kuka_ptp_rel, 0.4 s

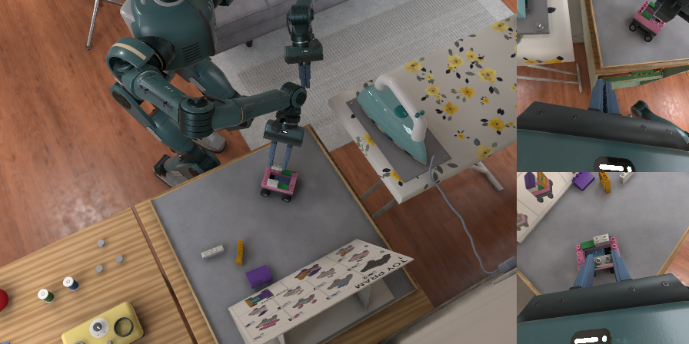R joints 112 19 -119 92 -96 102 140, 511 -204 105, 18 -66 -73, -96 -27 0, 31. L joints 73 48 -64 124 -108 69 23, 453 71 129, 42 -50 -75, -77 -63 -1, 3. Torso joints 237. Base. Camera 779 -800 1391, -21 38 -90, 86 51 1

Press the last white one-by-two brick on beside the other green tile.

R: PTP_REL {A1 -0.73, A2 0.20, A3 -0.39, A4 0.59, A5 -0.55, A6 -0.51, A7 0.83}
R: GRIP(0.3)
L: GRIP(6.5)
